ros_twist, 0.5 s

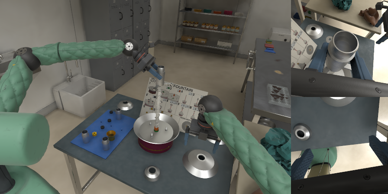R 553 -441 273, 0 0 -100, 0 -100 0, 110. L 771 -182 462, 2 -82 -57, -100 -3 0, 42. Base. Camera -77 -417 885, 79 29 -54, 36 -93 3

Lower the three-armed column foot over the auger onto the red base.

right_twist: {linear: {x: 0.000, y: 0.000, z: 0.000}, angular: {x: 0.00, y: 0.00, z: 0.00}}
right_gripper: {position: 0.110}
left_twist: {linear: {x: 0.001, y: -0.001, z: -0.163}, angular: {x: 0.00, y: 0.00, z: 0.02}}
left_gripper: {position: 0.032}
cmd_vel: {linear: {x: 0.000, y: 0.000}, angular: {z: 0.000}}
